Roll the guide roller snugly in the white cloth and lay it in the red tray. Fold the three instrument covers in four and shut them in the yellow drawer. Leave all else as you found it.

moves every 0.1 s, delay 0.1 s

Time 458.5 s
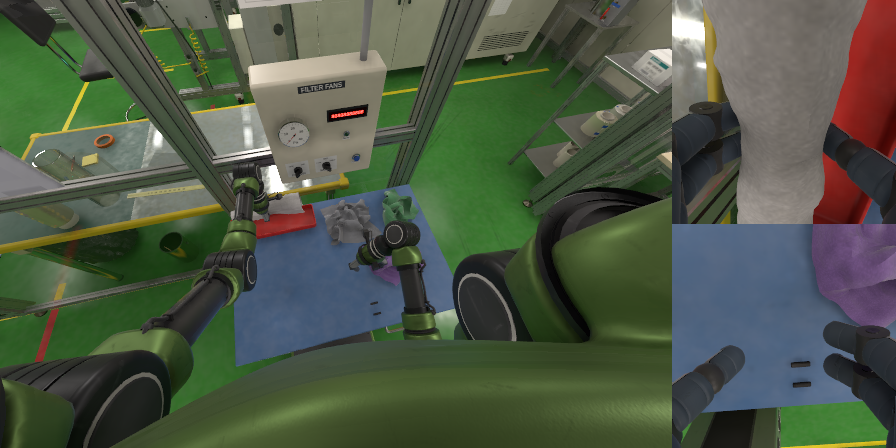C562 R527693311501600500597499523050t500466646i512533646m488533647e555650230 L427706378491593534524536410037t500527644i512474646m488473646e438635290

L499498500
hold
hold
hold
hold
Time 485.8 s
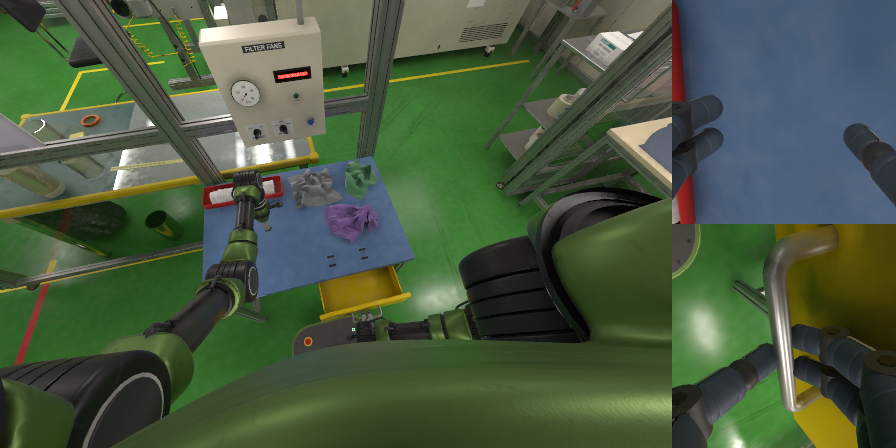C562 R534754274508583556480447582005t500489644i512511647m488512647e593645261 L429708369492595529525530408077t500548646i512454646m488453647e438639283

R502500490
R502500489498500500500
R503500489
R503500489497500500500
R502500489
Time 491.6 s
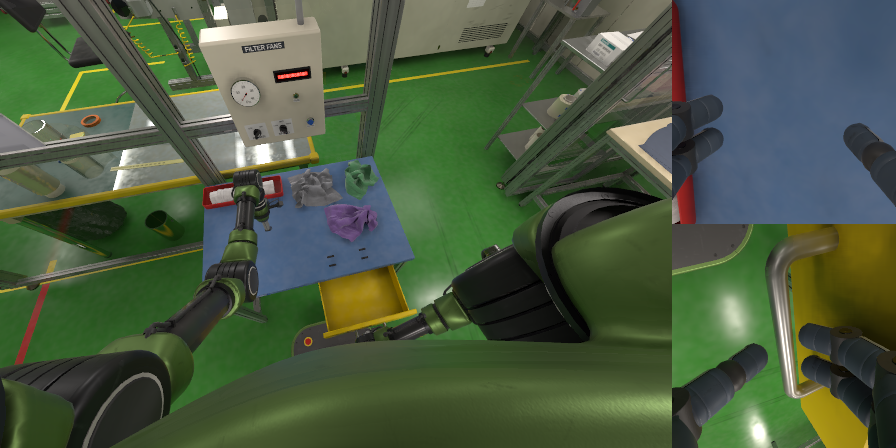C562 R537750257515589544479460589020t500481645i512518647m488518647e590644275 L429708369492595529525530408077t500548646i512454646m488453647e438639283

R495472498497501496500
R494468499497500497500
R494465499496500499500
R493463499496500499500
R495471500
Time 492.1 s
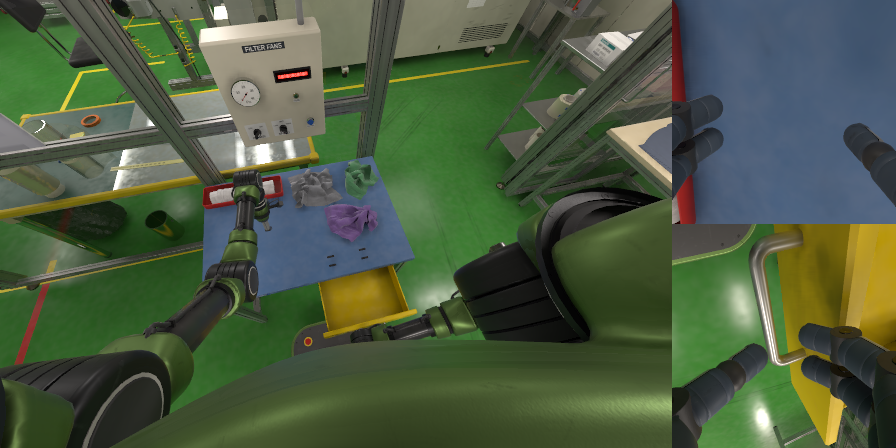C562 R534735256519591538478466592020t500481645i512518647m488518647e595643270 L429708369492595529525530408077t500548646i512454646m488453647e438639283

R497483500498500499500
hold
R499498499
hold
hold
R493492513500506502500t500494500i500506500m500506500 L505497500501495500500t500494500i500506500m500505500
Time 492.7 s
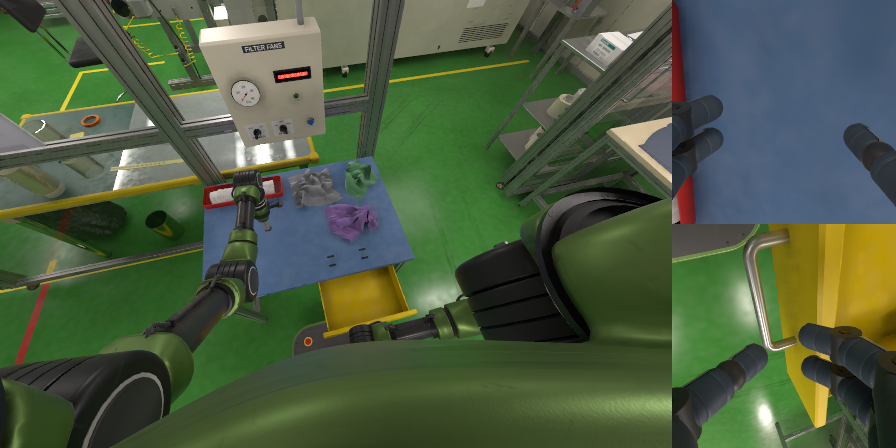C562 R534732256520591537478467592020t500481645i512518647m488518647e596642268 L429708369492595529525530408077t500548646i512454646m488453647e438639284

R486484527499512503500t500488500i500513500m500512500 L510494502501490501500t500488500i500512500m500511500
R481477540498518505500 L514491503501485501500t500488500i500512500m500511500
R480475545498519505500m500508500 L515490503502483501500t500489500i500511500m500512500
R479474547498520506500t500497500 L516490504502482500500t500496499i500503500m500503499
R478473549498520506500 L516491504502483501500t500498500i500501500m500502500
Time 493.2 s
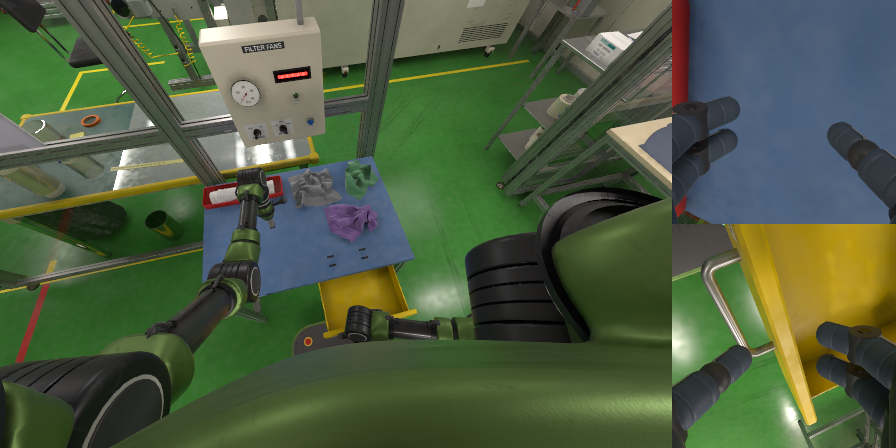C562 R527724271521593529501470595044t500469646i512530647m488530647e593643245 L434705371486595529541532415050t500534646i512467647m488466647e440639284

R479473548498520506500 L516490505502483501500t500496499i500503499m500503499
R481474547498520505500 L517490505502483501500t500487497i500510498m500511498
R484477544498521505500 L518491504501483499500t500499500i500501500m500501500
R487479540498521506500 L519491504500484496500t500502501i500500501m500501501
R490482537498522507500 L519491504500485494500
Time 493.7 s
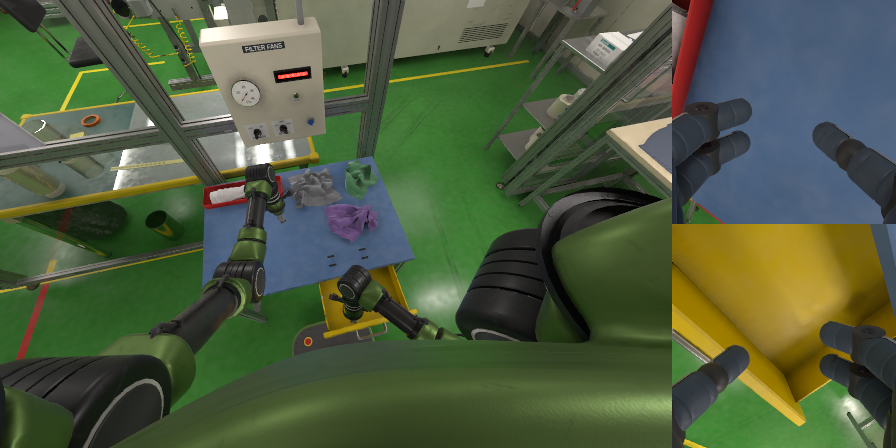C562 R519714290520596519532475592045t500469646i512531647m488530647e575648236 L441701373479594526561533428042t500529645i512471646m488470646e443639284

R492483534499522507500 L519490504500486493500
R494484533499522506500 L519490504500486492500
R494485533498522506500 L519490504500487492500
R495485533498522507500 L520491504500486492500
R495485533498523507500 L520491504499487493500
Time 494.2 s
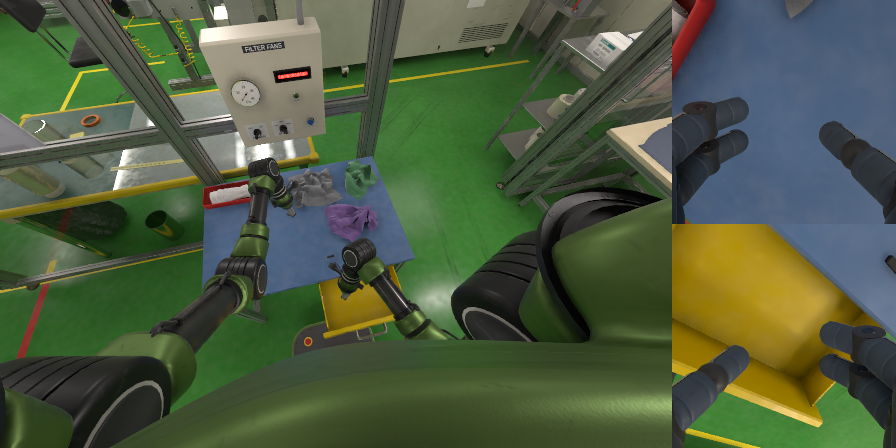C562 R516708303516598511558481579045t500469646i512531647m488530647e564651239 L448698374484596522576527440045t500532646i512470647m488470647e444638286

R495485533498523507500 L520491504499486493500
R495485532498522507500 L520491504500486493500
R495485532498522507500 L520491504500486492500
R495485532499522507500 L520491504500486492500
R495485532498522507500 L520491504500487492500
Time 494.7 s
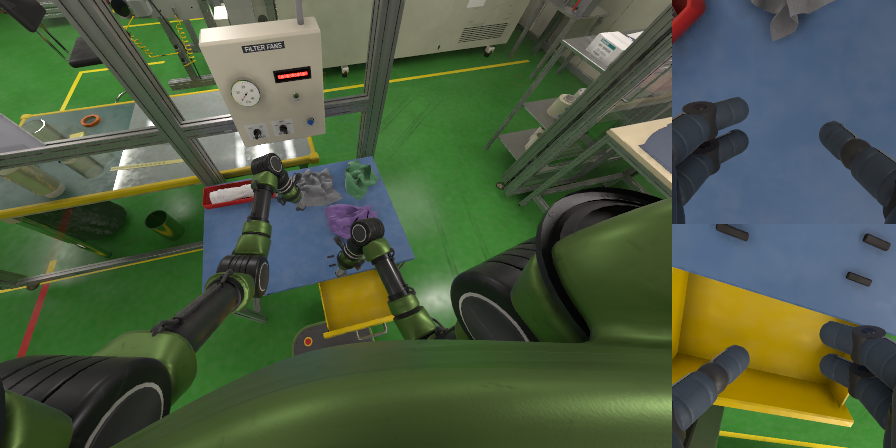C562 R514702316508600504582491556045t500469646i512531647m488530647e556653246 L457695376490598518589518457045t500532646i512470647m488470647e445637287

R496485531498522507500 L520491505500486493500
R497486531499523505500 L521491506499486494500
R498487529499523503500 L523491507498486495500
R499487528500523502500 L525492507497486496500
R500487528500523501500 L526492509497486497500
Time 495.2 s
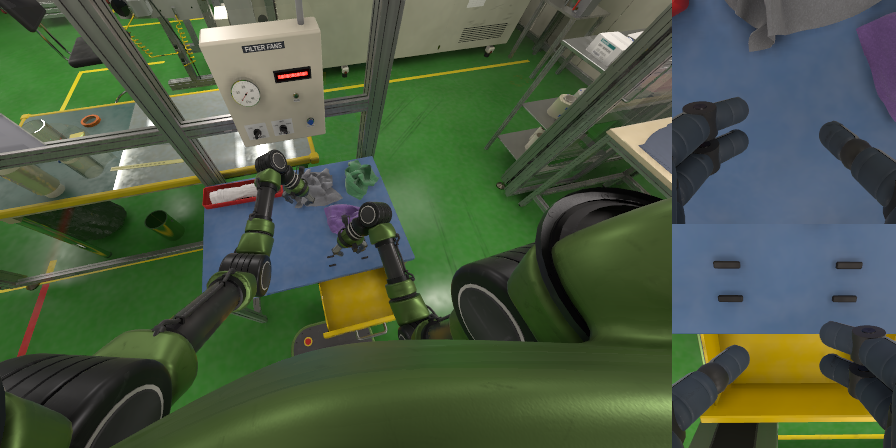C562 R512696330501600499596499527045t500469646i512531647m488530647e553654253 L466691379495599515597509476045t500532646i512470647m488470647e447636289

R501488527501524500500 L527492509497486497500
R501488527501524500500 L528492509497486497500
R501488526501523500500 L528492510497486497500
R501488527501523500500 L528493509496486498500
R501488527500523500500 L527492510496486498500
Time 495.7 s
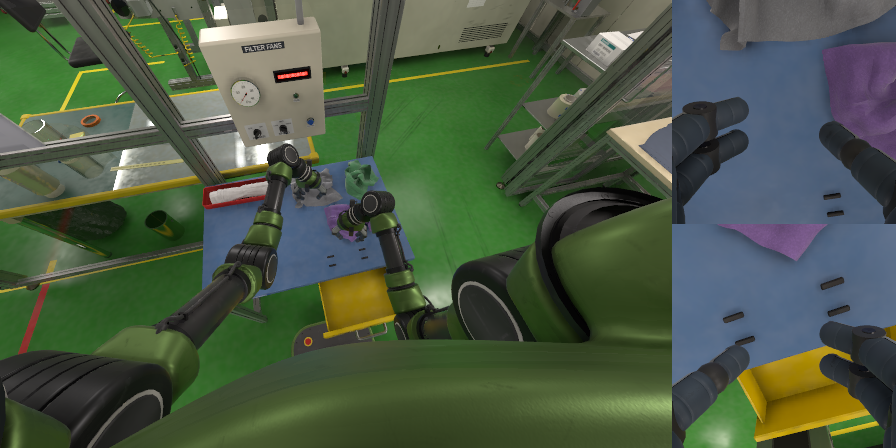C562 R513691341500600500600500493045t500469646i512531647m488530647e551654259 L478689383496600509600504496045t500532646i512470647m488470647e452632293

R501489527500524500500 L527493510496486498500
R501489527500524500500 L527492510497486497500
R501489526501524500500 L528493510497486497500
R501488526501523500500 L528492509497486497500
R501488525501523500500 L527492509497486498500
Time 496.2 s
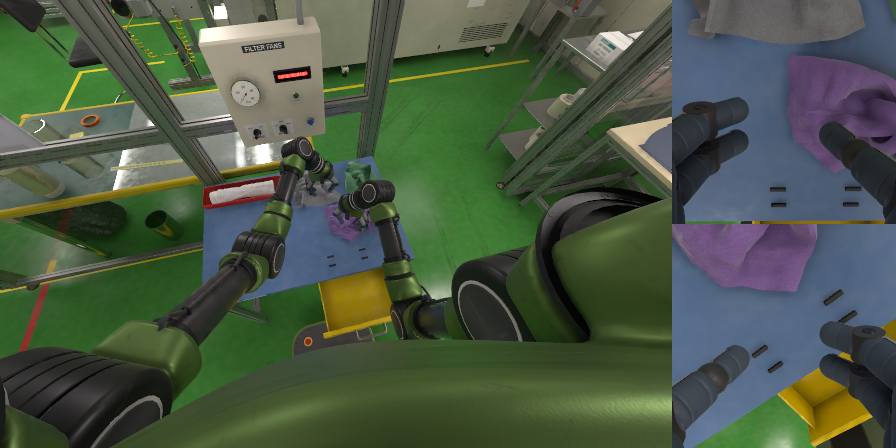C562 R513687353500600499591500460045t500469646i512531647m488530647e549654266 L489686387498600503599501516045t500532646i512470647m488470647e457626298

R500490519501517500500 L520494507498490498500
R500494511 L511496504499494499500
hold
hold
hold
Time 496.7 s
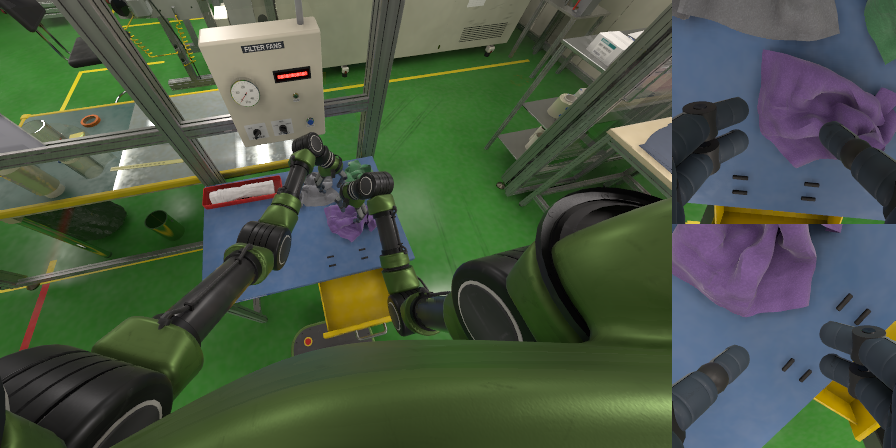C562 R513684359500600500583500444045t500469646i512531647m488530647e548653269 L496684390500600500596500527045t500532646i512470647m488470647e459623301

hold
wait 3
L499500499
hold
hold
hold
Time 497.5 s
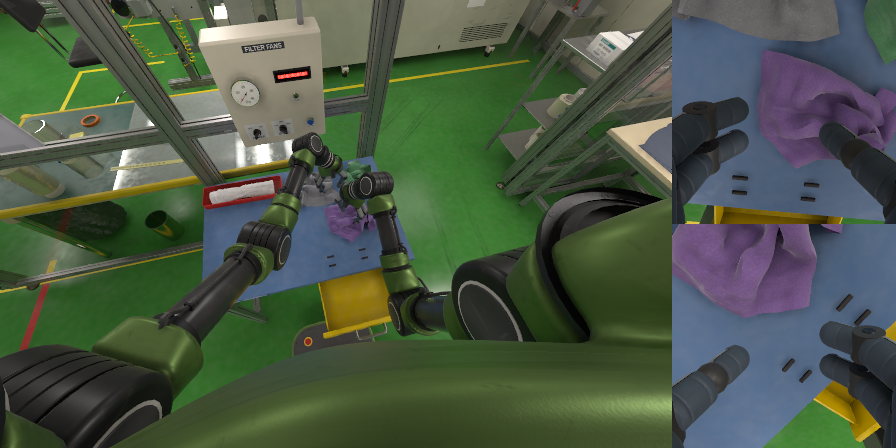C562 R514684359500600500583500444045t500469646i512531647m488530647e548654269 L495685390500600500596500527045t500532646i512470647m488470647e459623301

R499500499 L499500498
R499505499e499505502 L499504498e500503502
R499512499e499513502 L499511498e500511502
R499521499e499521502 L499520499e500518503
R500528499e500526501 L499528499e500522503
R500532499e500527500 L500532499e500523503
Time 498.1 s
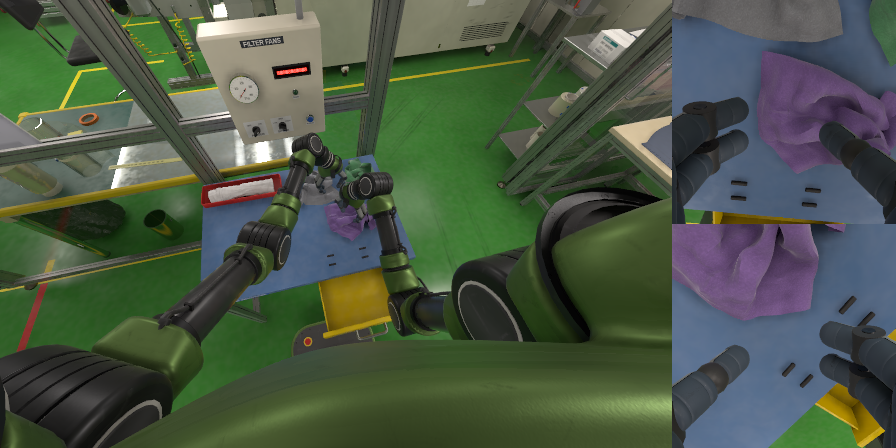C562 R513685359500600500583500444045t500469646i512531647m488530647e548652269 L495685390500600500596500527045t500532646i512470647m488470647e459622301

R500530499e500527500 L500530499e500524502
R499527498e500527501 L500527498e500524502
R499525498e499526502 L500524498e500524502
R499525498e499526502 L499524498e500524502
R500524499e499526503 L499524499e500524502
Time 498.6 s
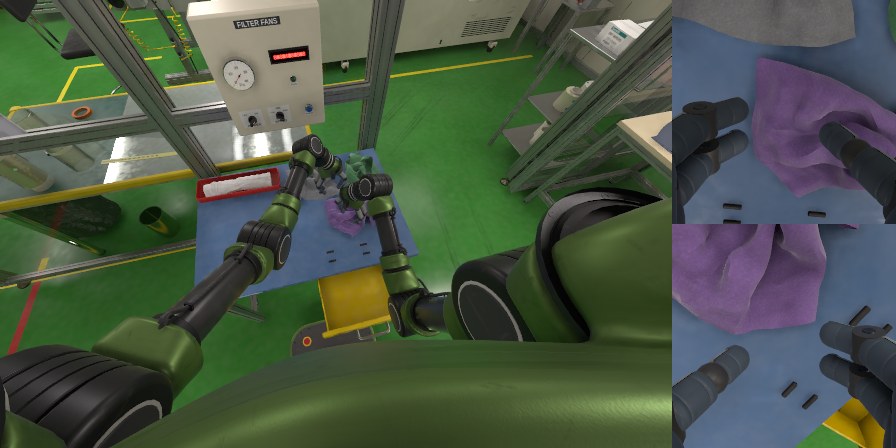C562 R513686359500600500583500444045t500469646i512531647m488530647e549654268 L495686390500600500596500527045t500532646i512470647m488470647e459623301

R500524499e499526503 L499524499e500524502
R500524499e499526503 L499525499e500524502
R499525499e499526502 L500524498e500524502
R499522499e499526503 L500522498e500524502
R499517499e499524504 L500516498e500523501
